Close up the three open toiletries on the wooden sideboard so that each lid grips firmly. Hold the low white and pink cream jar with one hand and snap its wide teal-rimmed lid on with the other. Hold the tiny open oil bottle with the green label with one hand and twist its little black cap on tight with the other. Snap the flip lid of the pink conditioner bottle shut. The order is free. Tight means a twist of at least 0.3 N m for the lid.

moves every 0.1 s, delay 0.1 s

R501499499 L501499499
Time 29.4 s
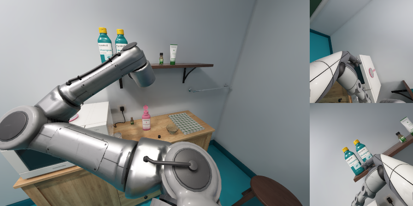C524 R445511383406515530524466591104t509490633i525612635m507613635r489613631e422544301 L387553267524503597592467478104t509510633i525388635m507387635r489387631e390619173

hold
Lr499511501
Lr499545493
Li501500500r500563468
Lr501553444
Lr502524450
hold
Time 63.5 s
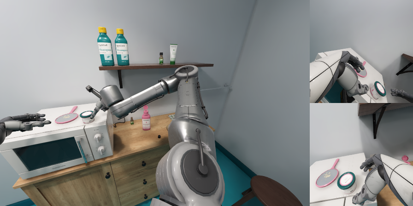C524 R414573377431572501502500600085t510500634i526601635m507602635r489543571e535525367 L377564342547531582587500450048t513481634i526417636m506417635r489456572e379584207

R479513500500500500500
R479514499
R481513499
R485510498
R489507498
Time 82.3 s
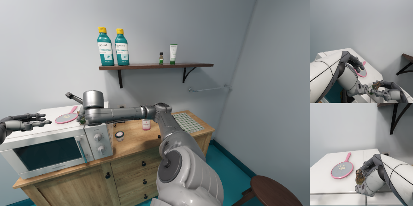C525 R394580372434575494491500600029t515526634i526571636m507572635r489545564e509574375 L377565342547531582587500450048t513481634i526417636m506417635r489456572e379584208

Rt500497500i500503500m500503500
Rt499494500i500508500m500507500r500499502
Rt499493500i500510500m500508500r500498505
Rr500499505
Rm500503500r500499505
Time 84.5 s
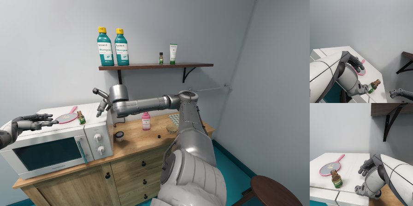C525 R419576379438578492477492597040t514523634i526579635m507580635r490543571e541556372 L381568347548531582587500450048t513481634i526417636m506417635r489456572e381585211

R521508506505492496500t500500501i500500499m500499500r499500500e514400464 L506506509
R519509505504492496500t500498500i500502500 L506506508
R526510510505491496500t499495501 L506507510
R533515515505490495500 L508507512
R538519517506489494500 L508505510
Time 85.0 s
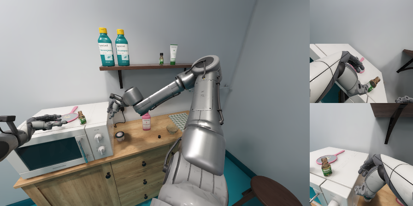C524 R430581384445583491463485592039t514523634i526578635m507578635r489543571e552515356 L383572353548531582587500450048t513481634i526417636m506417635r489456572e384586217

R539522516507488494500 L505503505
R538523514507487493500 L503500501
R537524514506486492500
R537526514506486492500 L500499498
R537528514506487492500
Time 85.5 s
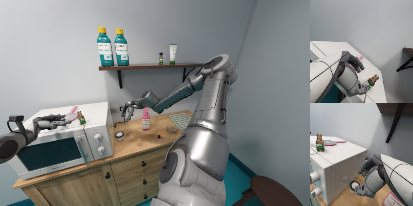C525 R449593393457590490441480578040t514523634i526579635m507578635r489543571e561515351 L385574356548531582587500450048t513481634i526417636m506417635r489456572e385587219

R538529515506487492500
R538529515506486491500
R537529514505486491500
R536529513505486491500
R535528513505486492500
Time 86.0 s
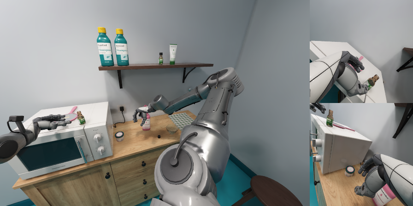C525 R471610402474596491419483557040t514523634i526579635m507578635r489543571e570526351 L385574356547531582587500450048t513481634i526417636m506417635r489456572e385587219

R535528514505486492500
R536528514505486492500
R536527514505486492500
R536526514504486493500e489503509
R536526513504486493500e483499512
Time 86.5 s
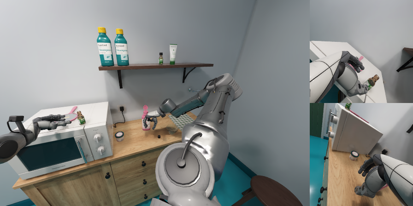C525 R490625410489599495406491532040t514523634i526579635m507578635r489543571e571532352 L385574356547531582587500450048t513481634i526417636m506417635r489456572e385587219

R535526513504486493500e480499514
R532522512504487494500e481501514
R525516509503490496500e484503512
R516510505502493497500e487503509
R508504501
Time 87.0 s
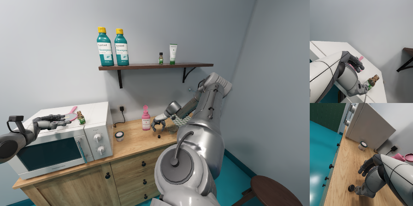C525 R506637417499600499401499510040t514523634i526579635m507578635r489543571e564532357 L385574356547531582587500450048t513481634i526417636m506417635r489456572e385587219

hold
R500498499
hold
R500500499 L501499499
R501504499 L504501503
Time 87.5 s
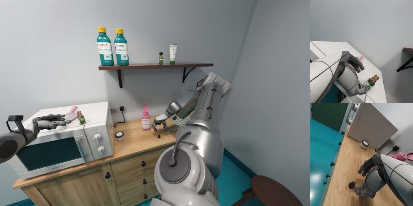C525 R507638417500600500400500509040t514523634i526579635m507578635r489543571e562532358 L385574356547531582587500450048t513481634i526417636m506417635r489456572e385586219

R501509499 L507503509
R500516499 L511506516
R500521499 L514508520
R500522499 L514509519
R500519499 L511508516
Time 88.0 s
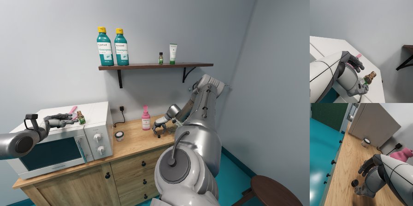C525 R507646417500600500400500509040t514523634i526579635m507578635r489543571e559534361 L390577364548531582587500450048t513481634i526417636m506417635r489456572e389586225

R501515498 L508505512
R500511498 L508503509
R500506498 L506502505
R500503499 L504502503
R501501499
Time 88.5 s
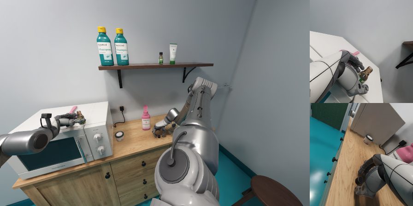C525 R507653417500600500400500509040t514523634i526579635m507578635r489543571e554537364 L393580370548531582587500450048t513481634i526417636m506417635r489456572e393586230

L501499499
hold
Rt501503500i500499500m500498500 Lt500498500i500502500m500502500
Rt501506500i500495500m500495500 Lt501495501i500506500m500505500
Rt501506500i500492500m500492500 Lt501492501i500509500m500508500
Rt501505500i500490500m500495500 Lt501491500i500506500m500505500
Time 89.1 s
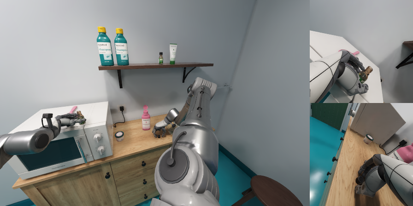C525 R507653417500600500400500509033t515527634i526576635m507575635r489543571e554537364 L393580370547531582587500450041t514478634i526421636m506421635r489456572e393586231

Rt501504500i500495500m500495500 Lt501495500i500506500m500505500
Rt501504500i500496500m500496500 Li500502500m500501500
Rt500501500i500499500m500499500 Lt501490498i499506499m500505499r500500498
Rt500506498i499496499m500497499 Lt502481494i498509497m500509497r500500497
Rt500501500i500499500m500499500 Lt501481494i498510497r500500497
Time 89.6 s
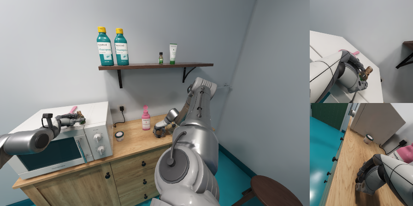C525 R507653417500600500400500509021t515532634i526568635m507569635r489543571e554537364 L393580370547531582587500450027t515471634i526428636m506426635r489456571e393586231

Rt500502500 L501498498499500501500t501484496r500500497
Rt500506499i500497499m500497499r500500499 L501498499498500501500t501487497i499509498r500500497
Rt501513496i499494498m499495497r500500497 L501498499498500501500t500487497m500507498r500500497
Rt501510497i499495498m499495498 Lt500488497i500507498m500506498r500499497
Rt500508498i499496499r500500497 Lt500489498i500506499m500504499r500499497
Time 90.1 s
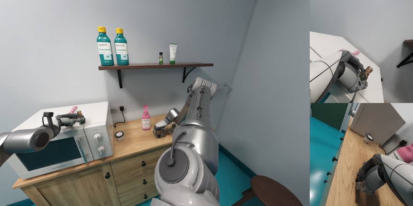C525 R507653417500600500400500509016t516535634i526566635m507567634r489544569e554537364 L393580371547533582587500450026t515471634i525429635m507428635r489456566e393584232

Rt500507498m500496499r500500497 Lt500490498i500505499r500499497
Rt500507498r500500497 Lt500492498i499504499m500503499r500499497
R500495498t500507498r500501497 L502499498t500493498m500503499
R500490498t500506498r500501497 Lt500495498i499503499m500502499r500499499
R496484496502502501500t500506499m500497499r500501497 L501500498t500495499r500500501
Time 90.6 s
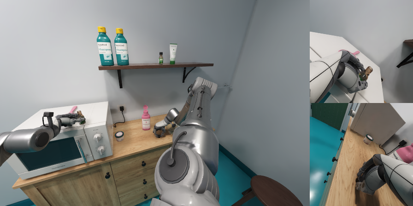C525 R507652417500600500400500509017t516534634i525566635m506567635r489544564e554537364 L393580371547534582587500450027t515471634i526428635m507427635r489455561e393584232

R490481493503505501500t500506499i500497499 Lt500492498m500503499
R483479489506509502500t500506498r500501498 L501501498t500488498i499506499m500505499
R477478487508512503500t499506498 Lt501486497r500499499
R479481486507510502500t499505499m500498500r500501500 Lt500487497i499507498m499506498
R484485488505507501500t499506499 Lt500489497i499507498m499505498r500499498
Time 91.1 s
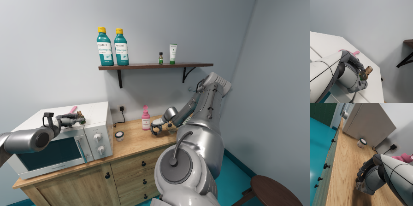C525 R499642414497600510403495523017t516534634i526566635m506567635r489546561e563532358 L393581371547533582587500450026t515470634i526428636m507427635r489454562e393584232

R487488491504506501500t499507499m500497499 Lt500491498i499506499
R484485489505506501500t499507498 Lt500492498i500505499m500504499
R480481486506506501500t499505499 Lt500492498
R475475484506506502500t499504499i499498500m500498499r500500501 Lt500492498m500503499
R471469483506506502500t499503499r500499502e510519494 Lt500493498i499504499
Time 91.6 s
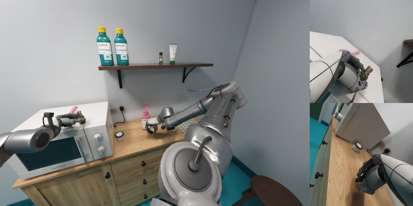C525 R490635408498598519406492533017t516534634i526566635m506567635r489546562e576540350 L393581371547533582587500450027t515471634i526428636m507427635r489453560e393584232

R470465483506506501500t499503499i500499500m500499500r500499503e499501501 Lt500493499r500500501
R470463483506504500500t499502500r500499503e491487506 Lt500493499
R470463483504502500500t499502500r500499503e486479509 Lt500491498i499505499
R471463484503500500500t499502500r500499503e484475509 Lt500491498
R471463484503498499500t499502499m500499499e483479509 Lt500492498i499504499r500500499
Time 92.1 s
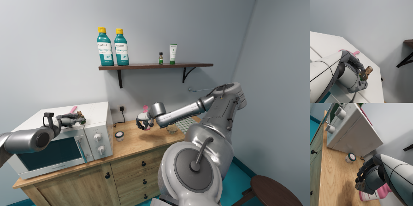C525 R476618401499596528409488539018t516533635i526566635m506567635r489544566e577540349 L393581371547533582587500450027t515471634i526428635m507427635r489453561e393584232

R471463484502496499500t500501499r500500502 Lt500493498
R471462485501495499500t500501499 Lt500493498
R472462486500494498500t500501500i499500500r500500502 Lt500493498r500500501
R471462486499493498500t500505499i499499500r501500500 Lt500491498i500505499m500504499
R470462486499492498500t500508498i499498499m500498499r500500498 Lt500489498i499506499m500505499r500501500
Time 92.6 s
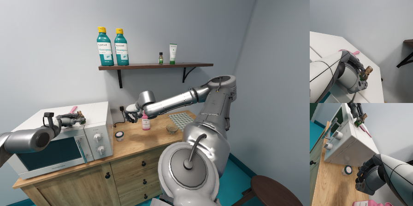C525 R459597393499595530406489531019t515532634i525566635m506567635r489544569e570533353 L393581371547533582587500450027t515471634i526428635m507427635r489453561e393584232

R469461486499490497500t500507498i500497499r500500497 Lt500488498r500500499
R468461486498489497500t500505499r500500497 Lt500488497
R465462486496488497500t499505499m500497499r500501497 Lt500490498
R463464486495487497500t499506499i499496499 Lt500492499i500504499m499504499
R461466486495485497500t499506498i499497499r500501498 Lt500494499m499503499r500500501
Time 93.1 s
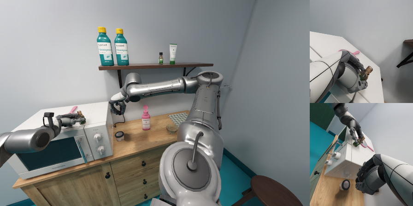C525 R442578386498597525401495512017t516534634i526566635m506567635r489545565e558530360 L393581371547533582587500450027t515471634i526428636m507427635r489453560e393584232

R460468486495484497500t499506499r500501498 Lt500495499i500503499m499502499r500501502
R459471486494484498500t499505499m500498500r500500499e453484511 Lt500496499i499502499m500501499r500501503
R457474486493484498500t499505499 Lt500497499r500501503
R455479487493485498500t499505499i500498500r500500501 Lt500497499r500501503
R452484487493484498500t499504499 Lt500493498i500504499m500503499
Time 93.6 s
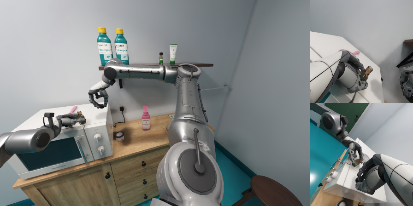C525 R420563379498599513401500483017t516533634i525566635m507567635r489545563e535523367 L394581371547533582587500450028t515471634i526428635m507427635r489455564e393584232

R452488487493485498500t499502499i500499500m500499499r500499502 Lt500490498i500505499m500505499r500500499
R453492488493486498500t499502499r500499503 Lt500487497i499506499m500506499r500499497
R461496490494489499500t499501500m500499500r500499503 Lt500486497i499507499
R473499492496492500500t499502500r500500503e462500496 Lt500487497r500499498
R487500496498496500500t499504499r500500501 Lt500489497i499506498m499504498r500499498
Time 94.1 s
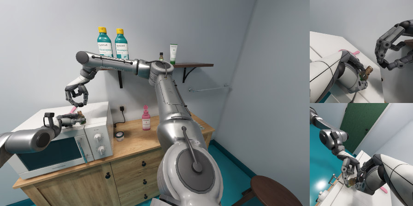C525 R397559373500600501408500460019t516532634i526566636m507568635r489544567e506520367 L394581371547533582587500450026t515471634i526429636m507428635r489454562e394584232

R496498498t499503499 Lt500491498i499504499
Rt499502499 Lt500493499i499503499m499503499
Rt499501500r500500501 Lt500494499m500503499r500500501
R501499498t499501500i500499500 Lt500493498
Rt499502500 Lt500493498
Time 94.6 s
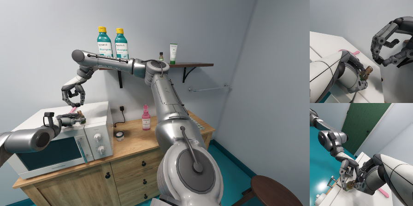C525 R395559372500600499409500458019t516533634i526567636m507568636r489544567e501519366 L394581371547533582587500450027t515471634i526428635m506427635r489453560e394584232

R501500498t500502500r500499501 Lt500494498r500501501
R500505497 Lt500492498i500505499r500501500
R499510496501500498500m500500499 Lt500490498m500504499r500500499
R496513496504500493500t500501499r500500501 Lt500488497i499506498m500505498
R494512495506500487500 Lt500488497
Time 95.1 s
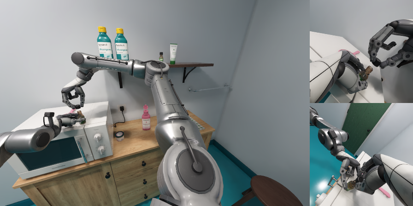C525 R394562372502600501409502458019t516532635i526566636m507568635r489543569e501519366 L394581371547533582587500450027t515471634i526428635m507427635r489454561e394584232

R492507494507500484500 Lt500488497
R492503494507500485500t500502499 Lt500488498
R496501496505500491500t500505499i500498499m500498500r500500499 Lt500487497i499507499m499506498
R501502498t500507499i499497499m500497500r500500497 Lt500486497
R505501500t500508499m500496499 Lt500487497
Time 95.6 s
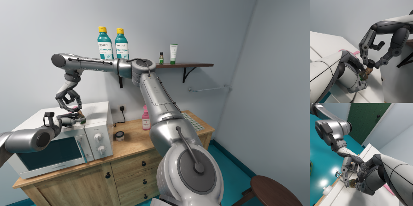C524 R392565370523597510412525459018t516533634i526566636m507568635r489544570e487517362 L394581371547533582587500450026t515471634i526428635m507428635r489454561e394584232

R506500501t500507499i499497499r500500497 Lt500489498i499506499m500505499
R505500501t500505499m500497499r500500497 Lt500491498i499505499m500504499
R505500500500500501500t499503499i500498499m500498499r500501498 Lt500492498
R505500500497500507500t499502499 Lt500494498i500504499m500503499
R505500501494500513500t499502500i500499500m500499500r500501501 Lt499495499i500503499m500502499r500500501
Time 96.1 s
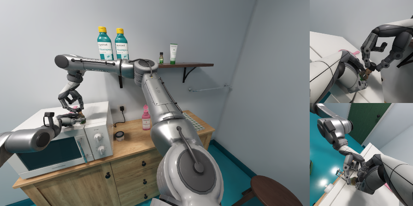C525 R394566371522597510412524459018t516533634i526566635m507567635r489544565e489518363 L394581371547533582587500450027t515471634i526428636m507427635r489454561e394584232

R506500502492500516500t499502500r500500502e526509510 Lt499495499r500501502
R504500501493500515500t499502500r500500503 Lt500494499
R502501499496500510500t499502499r500499502 Lt500492498i499504499m500503499
R500502497t499501499i500499500m500499499r500499502 Lt500491498m500504499r500499499
R500504498t500501499 Lt500491498i499505499
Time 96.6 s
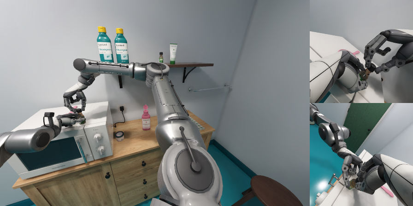C525 R394567372500600500409500458018t516533635i526567636m507568636r489544568e501521367 L394581371547534582587500450027t515471634i526428635m507427635r489455562e394584232

R500504498t500501500r500500501 Lt500491498r500499498
R501502499r500500501 Lt500491498
Rt500503500 Lt500491498
Rt500502499 Lt500491498
Rt500502499 Lt500491498
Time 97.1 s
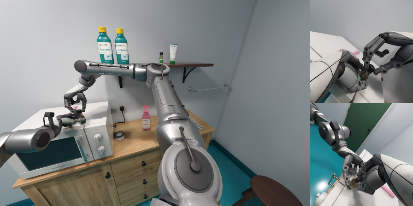C525 R394568372500600500409500458018t516533635i526566636m507568635r489543569e502522368 L394581371547533582587500450027t515471634i526428636m507427635r489453560e394584232

Rt500503499i499498499 Lt500488497i499507498m499506498
Rt500509498i499496499m500496499r500500499 Lt501479494i498512497m499510497r500501501
Rt501516495i499492497m500493497r500501497 Lt502472490i498515495m499514495r500500501
Rt502522493i498489496m500489496r500500497 Lt502472490
R501499499500503500500t501521493r500500497 Lt502471490i498515495r500499499
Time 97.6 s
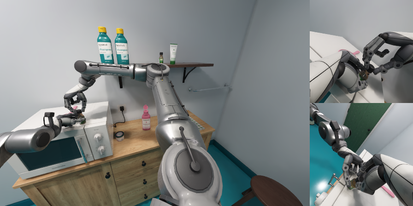C525 R394569372500600500409500458016t516535634i526566635m507567635r489544567e502522368 L394581371547533582587500450025t515470634i526429635m506428635r489454561e394584232

R501499499500514500500t501520493m499490496r500501497 Lt502472490
R501499498500527500500t501519493m499491496r500501497 Lt502472490
R501499498500539500500t501518494i499491497r500501497 Lt502472490
R501499498500546500500t500518494r500501497e509486495 Lt502472490
R500500498500549500500t500517494m500492497 Lt502472490
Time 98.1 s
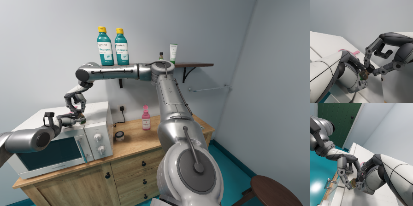C525 R395569372501600500400500492015t516535634i526566635m506566635r489545563e507519367 L394581371547534582587500450025t515470634i526429635m506428635r489453560e394584232

R500500497501549500500t500517494r500501498 Lt502472490
R500499498501549500500t500517495r500501499 Lt502472490
R500499499501549500500t500517495 Lt502472490
R500500499501550500500t500516495e463488488 Lt502472490
R500500498500550500500t500516495 Lt502472490
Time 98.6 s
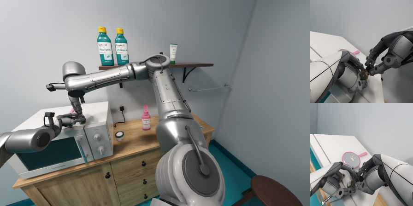C525 R394569372500600499437500578015t516535634i526565635m507567635r489547560e502514364 L394581371547534582587500450025t515470634i526429635m506428635r489453560e394584232

R500499498500550499500t500516495i498492498m500493497 Lt502472490
R500500499500550499500t500515495i498493498e451490479 Lt502472490
R500500498501549499500t500515495 Lt502472490
R501499498500550499500t500514496 Lt502472490
R501500498500550498500t500514496m500494498e450497471 Lt502472490
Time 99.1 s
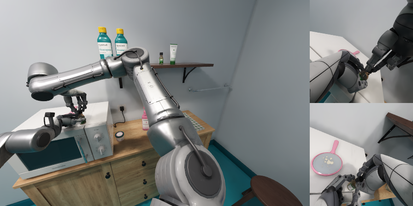C524 R394569372499600500521500598016t516534634i526565635m507566635r489547560e481508355 L394581371547534582587500450025t515470634i526429635m506428635r489453560e394584232

R501501498499549498500t500514496e449492463 Lt501472490
R500500497500549499500t500515496e451499463 Lt501471490
R501499497500548499500t499514496e453508466 Lt501471490
R501500498500541499500t499515496i499494498 Lt501471490
R500499498500532500500t499514496 Lt501471490
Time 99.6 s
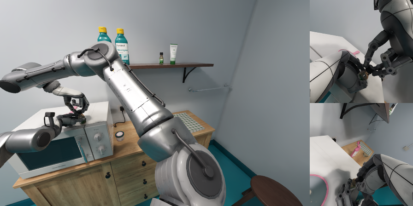C524 R395569372500600500589500545016t516534634i526565635m507566635r489547560e459506339 L394581371547533582587500450025t515470634i526429635m506428635r489453560e394584233

R501500498500518499500t499514496 Lt501471490
Rt499513496 Lt501471490
Rt499513496 Lt501471490
Rt499512496m499495498 Lt501471490i498514496
Rt499509498i499496499m500496499 Lt501471490
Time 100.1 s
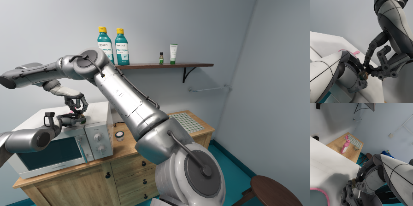C524 R394569372500600500597500524016t516534634i526565635m507567635r489547560e452510336 L394581371547534582587500450025t515470634i526429635m506428635r489453560e394584232

Rt500503500i500499500m500499500 Lt501471490
Rt500499500i500501500m501500500 Lt501471490
Rm500501500 Lt501471490
Ri500501500m500501500 Lt501471490
Rt500499500i500501500m500502500 Lt501471490
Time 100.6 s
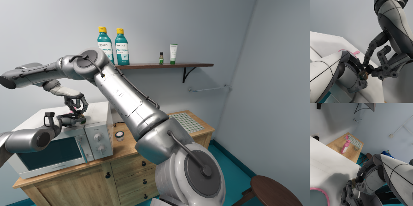C524 R394569372501600500597500524019t515532634i526567635m507568635r489547560e452510336 L394581371547534582587500450025t515470634i526429635m506428635r489453560e394584232

Rt500497500i500504500m500504500 Lt501471490
Rt499493500i500508500m500506500r500498504 Lt501471490
Rt499495500r500497507 Lt501471490
Rr500497507 Lt501471490
Rr500499506 Lt501471490
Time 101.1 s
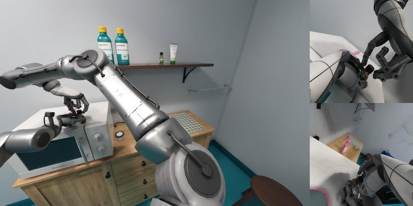C525 R394569372501600500597500524032t515526634i526574635m507574635r489544565e452510336 L394581371547534582587500450025t515470634i526429635m506428635r489453560e394584232

Rt500501500i499500500r500500504 Lt501471490
R501498498500498501500 Lt501471490
R502498497500492501500r500500502 Lt501471490
R503499495500484500500e508490501 Lt501471490
R503499496501476500500 Lt501471490
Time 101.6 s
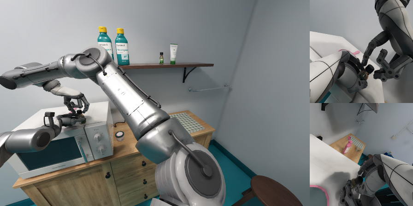C525 R395569371500600500596500529032t515527634i525575635m507574635r489543571e454509336 L394581371547534582587500450025t515470634i526429635m506428635r489453560e394584232

R502499498501469500500 Lt501471490
R502499499500461500500 Lt501471490
R502499500500454500500 Lt501471490
R502499500500451500500e538490519 Lt501471490
R502498499500451501500 Lt501471490
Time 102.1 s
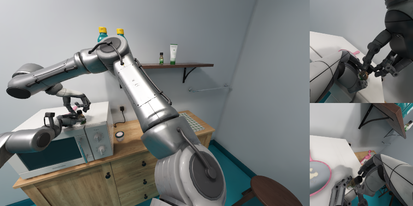C524 R395570371501600500553499585032t515527634i525575635m507574635r489543571e467501342 L394581371547534582587500450025t515470634i526429635m506428635r489453560e394584232

R501498499500451501500 Lt501471490
R501499500499451501500e544506525 Lt501471490
R501499501499451501500 Lt501471490
R501499501500451501500 Lt501471490
R501499501500451501500e539517520 Lt501471490
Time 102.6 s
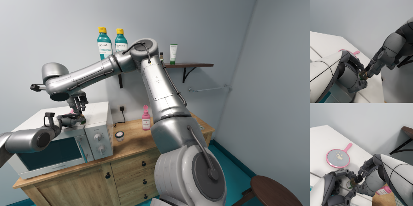C525 R395569372501600500467500594032t515527634i525575635m507574635r489543571e491501354 L394581371547534582587500450025t515470634i527429635m506428635r489453560e394584232

R500499501499453501500 Lt501471490
R500499500499459501500 Lt501471490
R500499501500468501500 Lt501471490
R500499501500482501500 Lt501471490
Lt501471490
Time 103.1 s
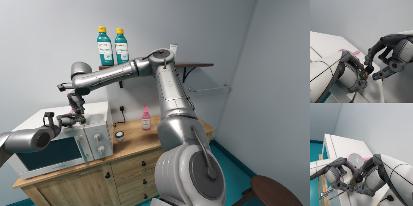C525 R395569372500600501414500552032t515527634i525575635m507574635r489543571e506508362 L394581371547534582587500450025t515470634i526429635m506428635r489453560e394584232

Lt501471490
R501498499499500500500t500502500i500498500m500497500 Lt501471490
Rt501506500i500494500m500494500 Lt501471490
Rt501509500i500491500m500491500 Lt500471490
Rt502510500i500490500m500494500 Lt500471490
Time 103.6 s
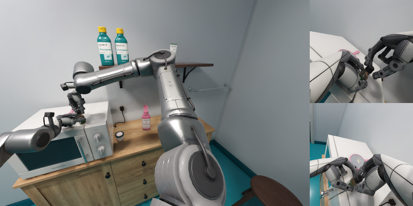C525 R395569372500600500412500547024t515531634i525571636m507570636r489543571e507509362 L394581371547534582587500450025t515470634i527429635m506428635r489453560e394584232

Rt501504500i500500499m500494500 Lt500471490
Rt500505498i499495498m499497498 Lt500471490m500512496
Rt501516494i498490496m499493496r500500497 Lt500471490
Rt502520493i498487497m499492496 Lt500471490
Rt502519493r500500497 Lt500471489i497515495
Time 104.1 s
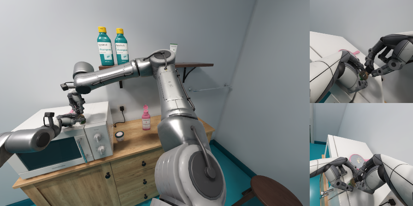C525 R395569372500600500412500547015t516536634i526569635m507564634r489543570e507509362 L394581371547534582587500450025t515470634i527429635m507428635r489453560e394584232

Rt501519493i498487496r500500497 Lt500471489
Rt501519494r500500497 Lt500471489
Rt501518494r500500497 Lt500472489
Rt501519494i498486496r500501497 Lt500472490
Rt501519493r500501497 Lt500472490
